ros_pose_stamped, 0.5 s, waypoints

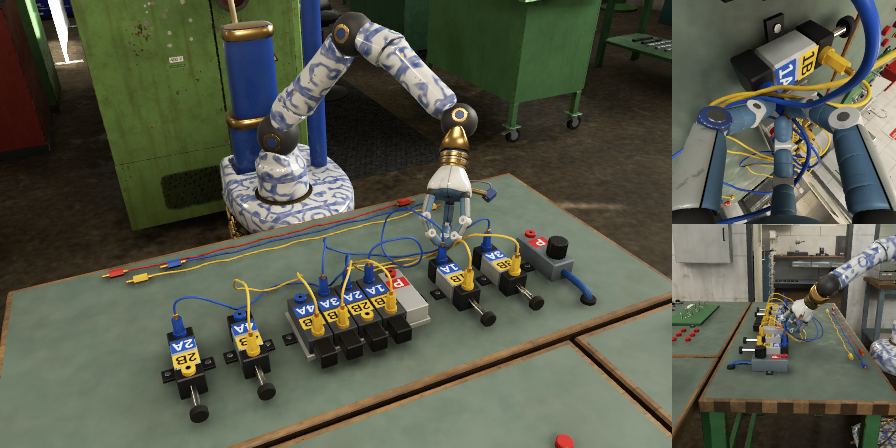R 615 157 86, 55 -44 -71, 53 -48 70, 10, tips 0 -18 147, 11 4 145, -8 4 144. Base. Camera 1383 -368 701, -79 31 -53, 39 92 -3
pose: {position: {x: 0.6152, y: 0.1572, z: 0.0862}, orientation: {x: 0.842, y: 0.384, z: 0.170, w: 0.339}}
gripper: {position: 0.0096}
thumb: {thumb_x: 0.0000, thumb_y: -0.0178, thumb_z: 0.1471}
index: {index_x: 0.0111, index_y: 0.0035, index_z: 0.1446}
middle: {middle_x: -0.0082, middle_y: 0.0036, middle_z: 0.1441}
base: {forward: 0.0000, left: 0.0000, turn_left: 0.000}

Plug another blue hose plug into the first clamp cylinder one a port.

pose: {position: {x: 0.6154, y: 0.1561, z: 0.0872}, orientation: {x: 0.843, y: 0.384, z: 0.169, w: 0.338}}
gripper: {position: 0.0239}
thumb: {thumb_x: 0.0000, thumb_y: -0.0189, thumb_z: 0.1462}
index: {index_x: 0.0185, index_y: 0.0112, index_z: 0.1468}
middle: {middle_x: -0.0186, middle_y: 0.0114, middle_z: 0.1470}
